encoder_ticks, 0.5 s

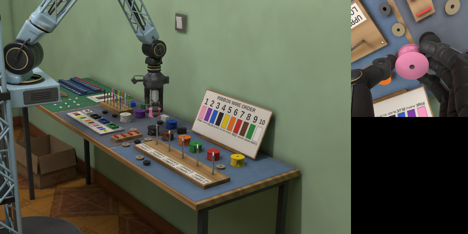R joints 33 34 23 121 -26 29 -59, 590 -137 136, 1 0 -100, 38 92 0, 48, tips 0 -33 176, 30 25 177, 0 39 179, -30 24 176. Torso joints 524. Base. Camera -384 -2140 821, 45 84 -31, 88 -47 1
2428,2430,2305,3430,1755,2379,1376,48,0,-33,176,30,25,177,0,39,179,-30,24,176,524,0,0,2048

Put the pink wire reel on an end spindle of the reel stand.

2590,2414,2345,3389,1771,2447,1227,33,0,-24,174,30,25,176,0,21,175,-30,25,176,523,0,0,2048
